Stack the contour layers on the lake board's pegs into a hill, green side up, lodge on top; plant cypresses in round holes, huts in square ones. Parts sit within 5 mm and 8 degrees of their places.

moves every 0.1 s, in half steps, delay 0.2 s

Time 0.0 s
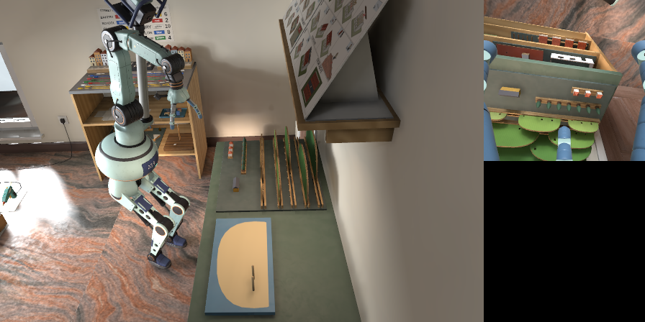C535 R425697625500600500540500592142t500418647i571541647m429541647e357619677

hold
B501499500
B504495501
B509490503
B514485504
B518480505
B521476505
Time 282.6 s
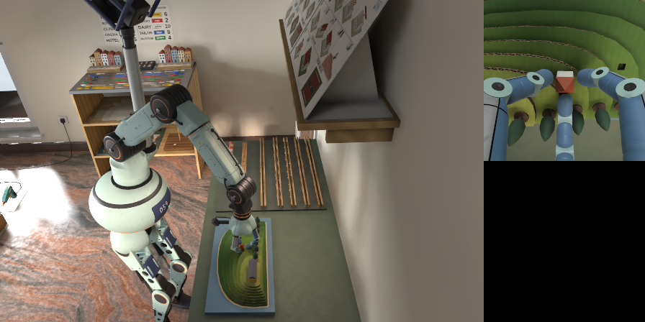C535 R487749477495600499553503585028t500478646i520512646m483511646e440627517

R500474500i502501500m491503500
R499464509m496500500
R498458527m503498500
R496460551m505497500
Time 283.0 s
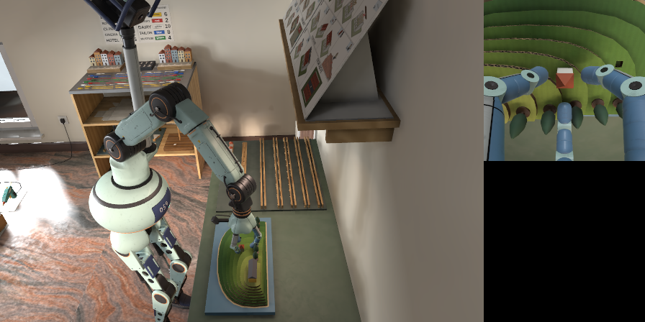C535 R487746477496600499553503585045t500472647i525515646m470517646e439625518

R495468576m505498500
R494478592
R495486604
R492492607m501500500
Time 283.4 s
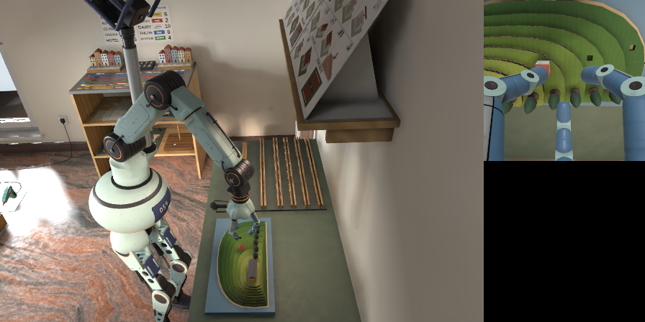C535 R487738487496600499553503585043t500471647i525514647m473515646e436617525

R492496607503500499500
R493500610t500504500i496498500m504498500
R494502608501500498500
R494502605t500502500i499500500m501500500
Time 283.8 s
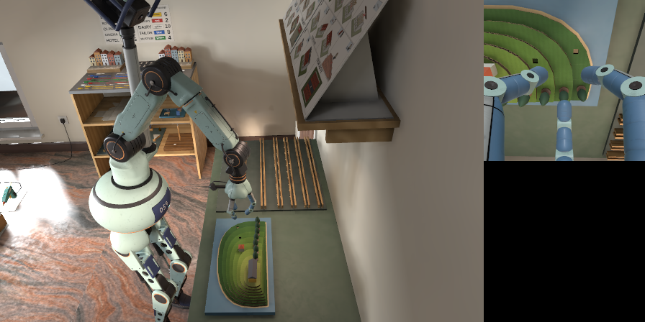C535 R485735510496600499553503585042t500471647i525514647m475515646e433610537

R492504604t500505498i495497498m505497498
R492504607503500499500t500501500i499499500m501499500
R493506610
R494506605
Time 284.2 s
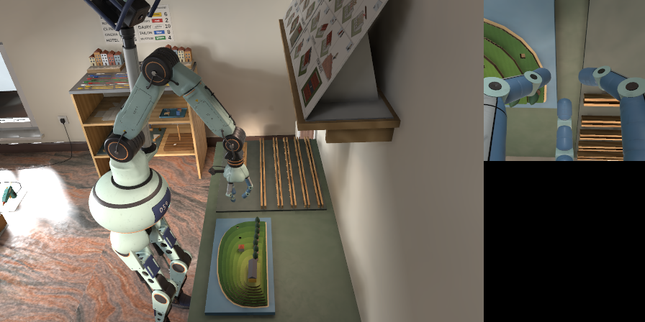C535 R484736537497600498553503585032t500477646i521512646m479513646e431606550

R494508605503500499500t500499500
R494510605
R494510608
R494510605501502498500
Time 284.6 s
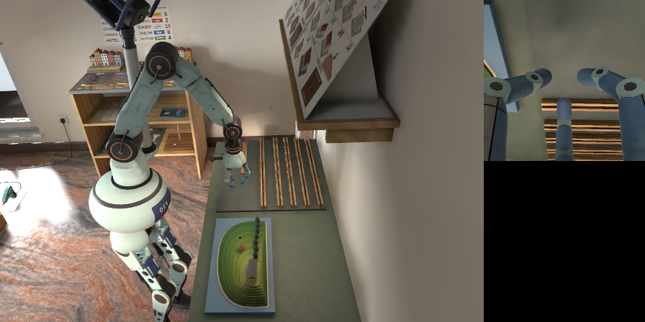C535 R482737558497600499553502585033t500476647i521512646m478512646e431606558

R494510608
R494512608503500499500
R494514608
R494514605503500499500
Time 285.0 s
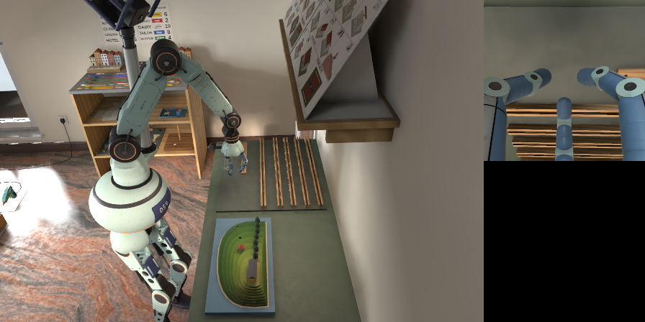C535 R481740581498600498553502585033t500475647i521512646m478512646e432607569

R494514605
R494516608501500498500
R494516608
R494518605503500499500
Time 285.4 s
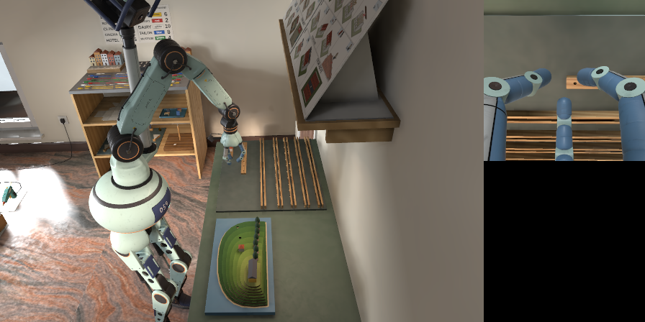C535 R480743605499600499553502585033t500475647i521512646m478512646e434611581

R495520604
R495522599503500499500
R494522596
R495522588
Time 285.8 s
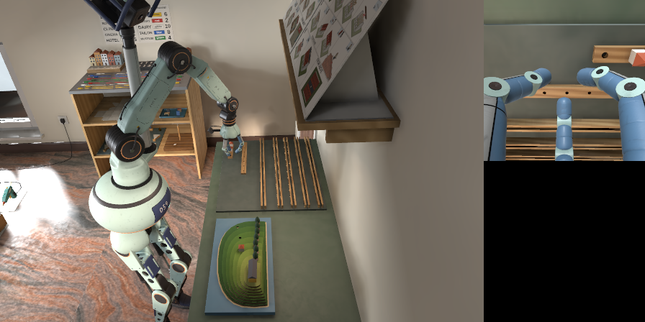C535 R478747629499600499553501585033t500475647i521512646m478512646e435617594

R496522570
R497516549
R498510531
R500506516
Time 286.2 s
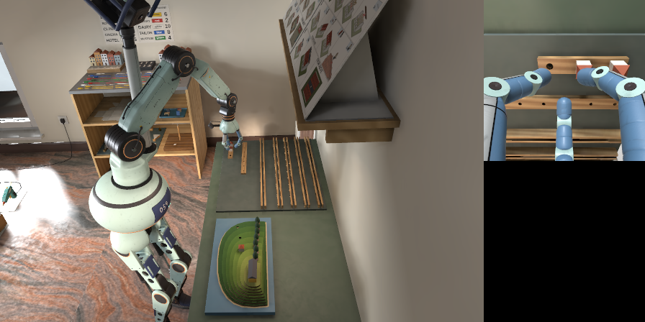C535 R477751647500600499553501585033t500475647i521512646m478512646e436625606

hold
hold
hold
R501506498
